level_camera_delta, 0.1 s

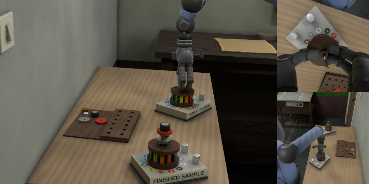R 206 616 1793, 2 100 -8, 9 -8 -99, 21, tips 0 -22 158, 15 21 160, -15 21 160. Base. Camera 718, 1 33 94, 100 -4 0

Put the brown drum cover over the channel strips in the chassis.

R500495500500500500505t500495500i500504500m500504500
